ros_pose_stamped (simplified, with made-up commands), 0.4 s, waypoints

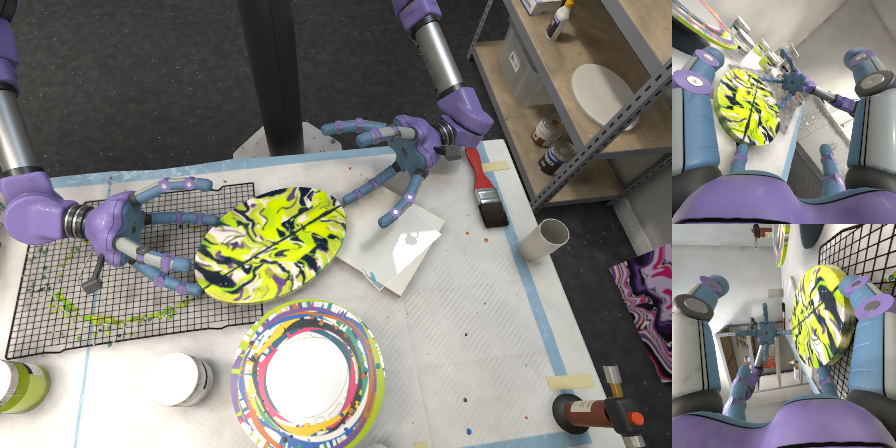R 534 -490 870, 66 73 -17, -61 39 -69, 190, tips 0 -104 180, 104 0 180, 0 105 180, -102 0 180. L 613 -182 901, -16 -99 3, 8 1 100, 195, tips 0 110 179, 110 0 179, 0 -110 179, -110 0 179. Camera 904 -476 1521, -33 28 -90, 61 79 2
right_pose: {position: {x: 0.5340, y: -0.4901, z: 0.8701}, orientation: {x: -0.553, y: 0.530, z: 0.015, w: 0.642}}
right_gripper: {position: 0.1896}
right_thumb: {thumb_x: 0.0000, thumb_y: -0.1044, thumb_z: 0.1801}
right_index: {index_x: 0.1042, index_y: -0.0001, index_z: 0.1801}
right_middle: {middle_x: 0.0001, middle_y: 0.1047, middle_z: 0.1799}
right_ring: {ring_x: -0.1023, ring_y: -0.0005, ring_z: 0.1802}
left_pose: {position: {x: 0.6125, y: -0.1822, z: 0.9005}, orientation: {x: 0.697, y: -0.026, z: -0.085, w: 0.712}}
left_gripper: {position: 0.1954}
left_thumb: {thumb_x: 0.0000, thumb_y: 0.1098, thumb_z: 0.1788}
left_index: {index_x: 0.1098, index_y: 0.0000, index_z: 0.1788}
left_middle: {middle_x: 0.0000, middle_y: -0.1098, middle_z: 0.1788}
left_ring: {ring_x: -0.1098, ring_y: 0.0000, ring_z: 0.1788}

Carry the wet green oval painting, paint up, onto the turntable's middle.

right_pose: {position: {x: 0.5359, y: -0.4852, z: 0.8695}, orientation: {x: -0.556, y: 0.528, z: 0.018, w: 0.642}}
right_gripper: {position: 0.1820}
right_thumb: {thumb_x: 0.0000, thumb_y: -0.1032, thumb_z: 0.1797}
right_index: {index_x: 0.1018, index_y: -0.0002, index_z: 0.1802}
right_middle: {middle_x: 0.0002, middle_y: 0.1016, middle_z: 0.1805}
right_ring: {ring_x: -0.1006, ring_y: -0.0005, ring_z: 0.1803}
left_pose: {position: {x: 0.6121, y: -0.2005, z: 0.8979}, orientation: {x: 0.702, y: -0.041, z: -0.069, w: 0.707}}
left_middle: {middle_x: 0.0000, middle_y: -0.1099, middle_z: 0.1788}
